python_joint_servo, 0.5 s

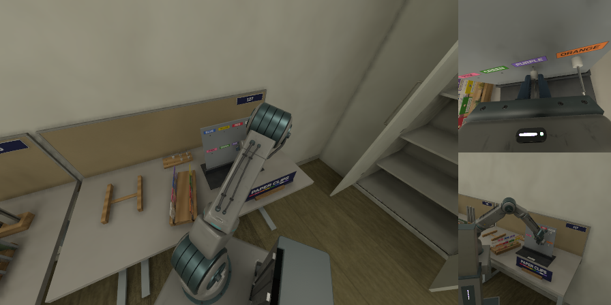R joints 109 44 19 98 50 35 -86, 141 -605 168, 60 -31 -74, -69 -67 -27, 14. Torso joints 610. Base. Head -69 43. Camera -47 72 787, 26 -69 -68, -94 -35 0
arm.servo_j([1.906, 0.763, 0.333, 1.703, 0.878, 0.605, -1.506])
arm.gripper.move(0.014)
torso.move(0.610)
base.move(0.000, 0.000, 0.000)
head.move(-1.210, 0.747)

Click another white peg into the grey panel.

arm.servo_j([1.871, 0.780, 0.322, 1.666, 0.868, 0.603, -1.472])
arm.gripper.move(0.007)
base.move(0.000, 0.000, -0.001)
head.move(-1.207, 0.747)
